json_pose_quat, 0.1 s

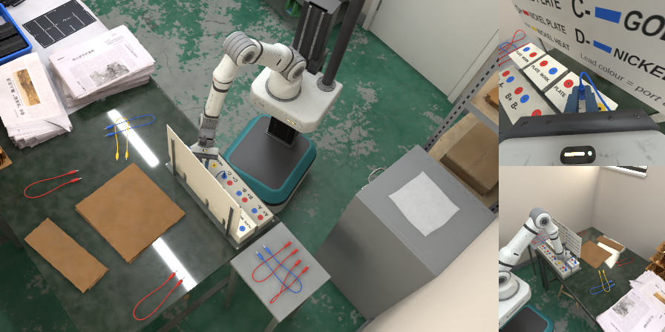R 622 -48 116, 72 39 -57, 47 -88 0, 11. Base. Camera 1410 468 1888, -46 -19 -87, -54 84 10
{"arm": {"position": [0.622, -0.048, 0.116], "rotation": [0.111, -0.859, -0.216, -0.450], "gripper": 0.011}, "base": [0.000, 0.000, 0.000]}

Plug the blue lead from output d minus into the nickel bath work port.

{"arm": {"position": [0.622, -0.048, 0.109], "rotation": [0.111, -0.860, -0.216, -0.449], "gripper": 0.000}}
